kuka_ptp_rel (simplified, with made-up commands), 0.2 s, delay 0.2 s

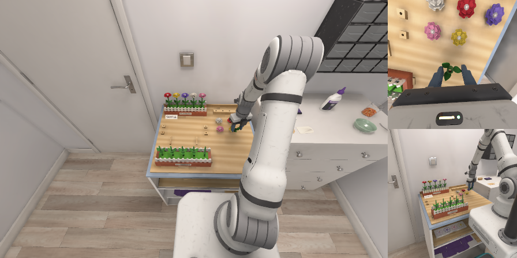R joints 10 36 111 0 33 -28, 550 -87 127, 0 -1 -100, 31 -95 1, 44. Torso joints 587. Base. Head 2 51. Camera 0 152 793, 63 2 -78, 3 -100 0

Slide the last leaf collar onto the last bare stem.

PTP_REL {A1 -4.65, A2 -4.17, A3 4.65, A4 -0.23, A5 -0.38, A6 2.32}
GRIP(41.0)
